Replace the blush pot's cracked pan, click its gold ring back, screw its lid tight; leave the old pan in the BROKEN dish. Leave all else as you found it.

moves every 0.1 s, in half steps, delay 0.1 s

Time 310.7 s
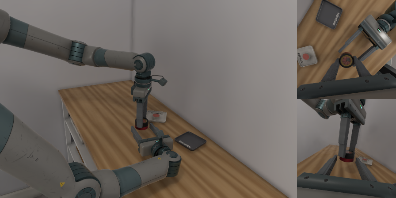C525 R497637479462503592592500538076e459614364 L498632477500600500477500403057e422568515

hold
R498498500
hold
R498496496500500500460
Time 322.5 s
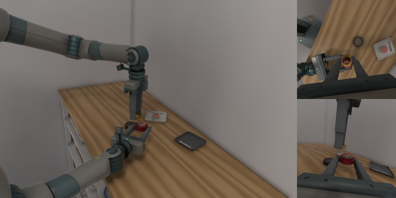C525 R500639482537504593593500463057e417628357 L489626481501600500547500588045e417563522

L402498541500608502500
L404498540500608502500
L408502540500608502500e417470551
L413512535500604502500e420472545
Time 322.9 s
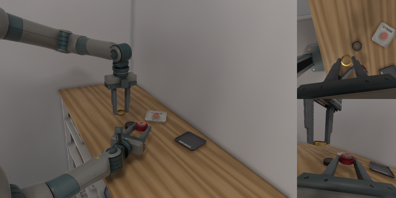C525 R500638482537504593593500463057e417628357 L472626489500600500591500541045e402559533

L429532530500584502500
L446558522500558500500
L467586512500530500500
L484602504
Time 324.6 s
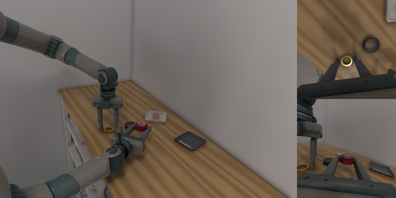C525 R500639482537504593593500463057e417628357 L459654495500600500600500491060e387566536

L500468498
L500440498
L500412498
L505396493502502500500
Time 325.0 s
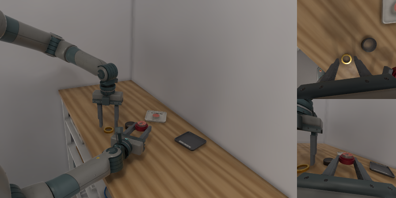C525 R500638482537504593593500463057e417628357 L459648495500600500600500491060e387564536

L517394488502506498500
L536412480505526491497
L561440471510556479500
L582466461517582470500e541482492
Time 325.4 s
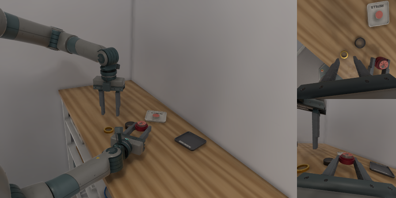C525 R500638482537504593593500463057e417628357 L464631493504600501598497482057e389557538

L598482455524594465497
L606490453530596465500
L609492450534594464500
L605494451539590468500
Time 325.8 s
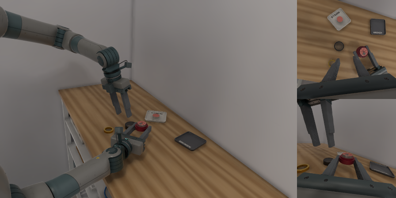C525 R500639482537504593593500463057e417628357 L481628486527596508571486431054e398555536

L598494455541582469500
L578498461538564476500
L552508474526542483500
L526516483515522490500
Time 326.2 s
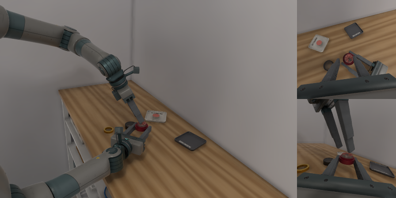C525 R500639482537504593593500463057e417628357 L497627479547588512530497405054e407555531

L510524495
L502520496
L498514498
L498504496500500500497
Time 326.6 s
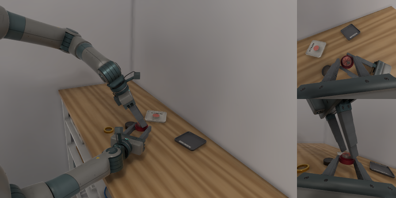C525 R500639482537504593593500463057e417628357 L500631478550586513524500403054e409557530

hold
hold
L500498498500500500497
hold
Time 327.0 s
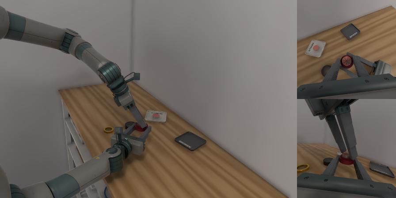C525 R500638482537504593593500463057e417628357 L499632478550586513524500403048e409558530

L500498498500500500497
hold
L498496498500500500497
hold
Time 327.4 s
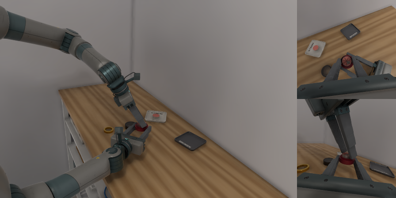C525 R500638482537504593593500463057e417628357 L500632478550586513524500403042e409558530

L500498496500500500497
L500498496
L500498496500500500497
hold
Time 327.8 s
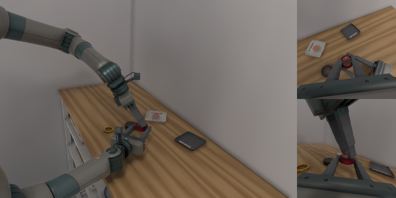C525 R500638482537504593593500463057e417628357 L500632478550586512524500403037e409558530

L498498498500500500497
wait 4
L506484497
L516472498
L546472499
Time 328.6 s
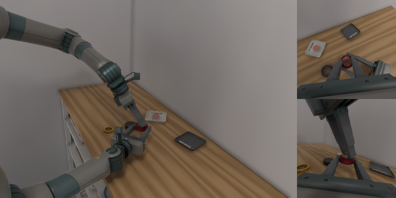C525 R500638482537504593593500463057e417628357 L500631478550586512524500403037e409557530

L575486502
L603498503
L615506504
L619514503500502500500
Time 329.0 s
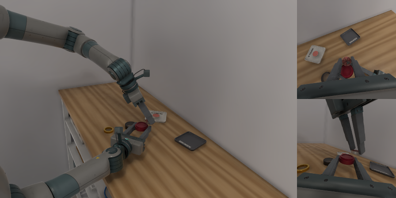C525 R500638482538504593593500462057e417628357 L511629478549586512524500403037e416555526

L619522505500504498500
L619528505502506498500
L617532506502506498500
L611538502
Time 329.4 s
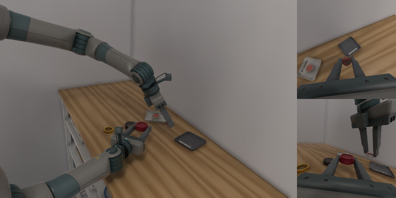C525 R500639482537504593593500462057e417628357 L533633480549586511522500402037e428556515

L599542502500504498500
L566546501
L532544501
L508534501
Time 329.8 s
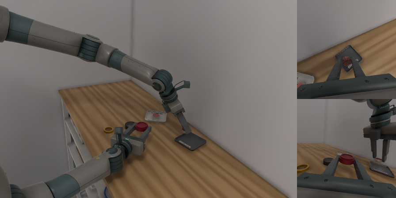C525 R500639482538504593593500462057e417628357 L551640480549586510520500402037e439559501

L500522500
hold
hold
hold
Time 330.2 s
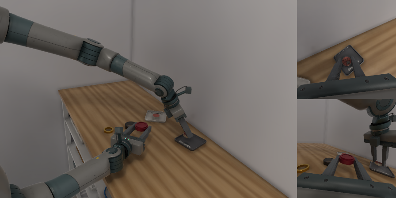C525 R500638482537504593593500463057e417628357 L552645481550586510519500402037e440562498

hold
L502510498
L506522497
L506530495
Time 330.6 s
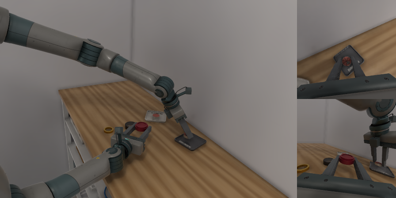C525 R500638482537504593593500463057e417628357 L552646481550586510519500402037e440562498

L502526496
L500516496
hold
hold
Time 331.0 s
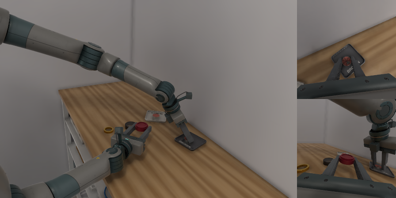C525 R500638482537504593593500463057e417628357 L553651480550586510519500402037e441565494

hold
L498498498500500500516
hold
hold
hold
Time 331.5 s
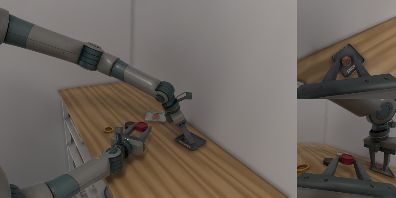C525 R500639482537504593593500463057e417628357 L553651480550586510519500402053e441565494

L498494498
L498478498
L496458502
L484440520500496500500
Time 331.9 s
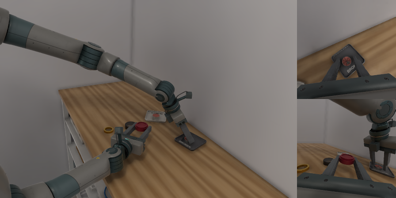C525 R500638482537504593593500463057e417628357 L553649480550586510519500402053e441565495

L468436544500492502500
L451454570500488502500e465468566
L439474587498486504503
L432492596498484504500
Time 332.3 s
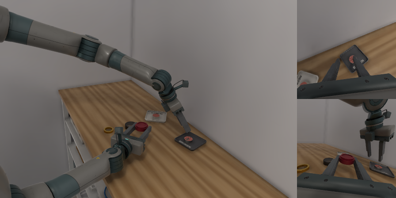C525 R500638482537504593593500463057e417628357 L548640489549586512524500403053e437559504

L430498600498482504504
L430498600498482502500
L430498600500482502500
L430498600500482502500
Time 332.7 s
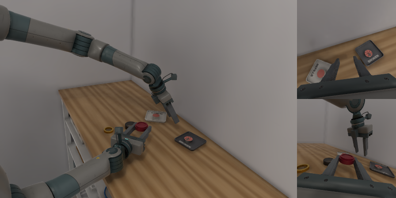C525 R500639482537504593593500463057e417628357 L536640507546587517535500406057e427557516

L430498598500482502500
L432498596500482502500
L437502589500482502500
L453510567500488502500
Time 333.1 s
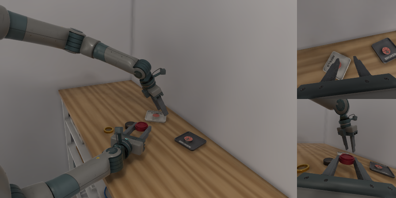C525 R500638482537504593593500463057e417628357 L523640525543588521545500411057e416556526

L470518541500492502500
L486518518
L491512507
hold
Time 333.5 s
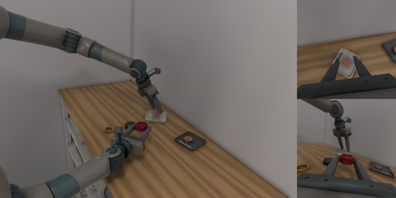C525 R500638482537504593593500463057e417628357 L518643532541588523549500413057e410557529

L496500500
hold
hold
hold
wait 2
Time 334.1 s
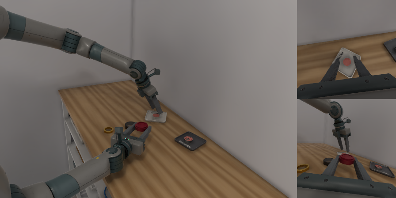C525 R500639482537504593593500463057e417628357 L518644533541588523549500413057e410557529

L500514498
L500530498500500500497
L500538498
L500532498
L498520496
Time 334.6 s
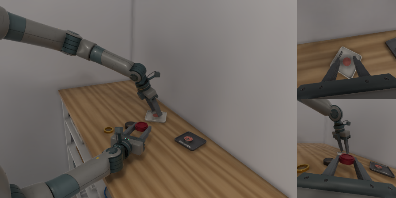C525 R500639482537504593593500463057e417628357 L518648533541588523549500413054e411560527

hold
hold
hold
L500496498500500500497
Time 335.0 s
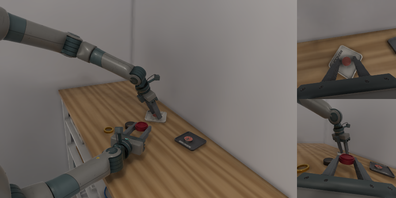C525 R500638482537504593593500463057e417628357 L518651533541588523549500413054e411561527

hold
L500496498500500500497
hold
L498496498500500500497
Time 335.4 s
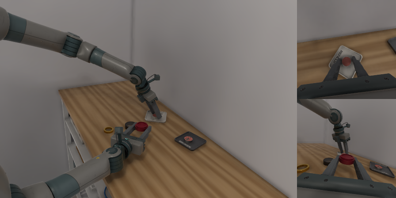C525 R500639482537504593593500463057e417628357 L518651533541588523549500413048e411561527

hold
L500498498500500500497
L500498496
L500498496500500500497
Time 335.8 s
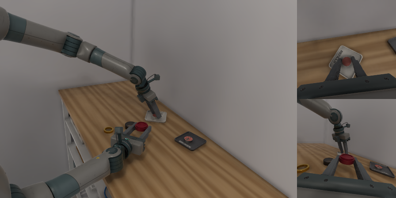C525 R500638482537504593593500463057e417628357 L518651533541588523549500413042e411561527

hold
L498496498502500500497
hold
L498496498500500500497
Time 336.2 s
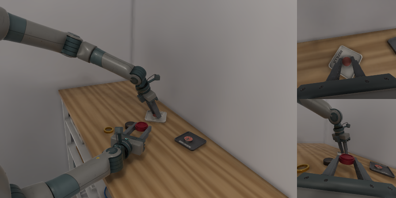C525 R500638482537504593593500463057e417628357 L518651533541588523549500413037e411561527

hold
hold
hold
L500476498
L497452494
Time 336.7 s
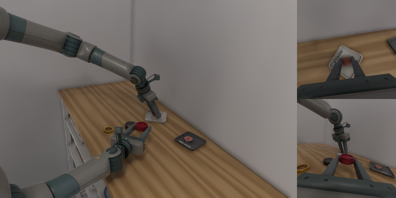C525 R500638482537504593593500463057e417628357 L518651533541588523549500413037e411561527

L491426475500506500500e492462521
L482416448500512500500e487456526
L473418420500518500500e481458526
L467432399500524500500
